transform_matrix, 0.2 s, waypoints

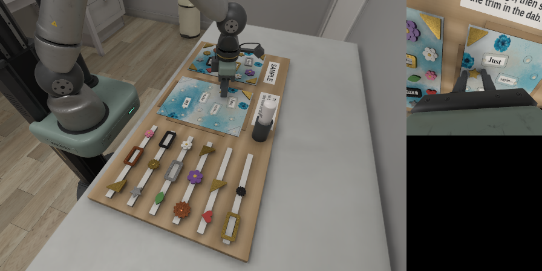R 465 215 33, 0 0 -100, 31 -95 0, 33. Camera 592 -349 503, -21 59 -78, 94 34 1
matrix: 0.949 0.314 -0.001 0.465 0.314 -0.949 -0.001 0.215 -0.001 0.000 -1.000 0.033; gripper: 0.033

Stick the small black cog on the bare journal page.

matrix: 0.950 0.313 0.000 0.466 0.313 -0.950 -0.001 0.213 -0.001 0.001 -1.000 0.041
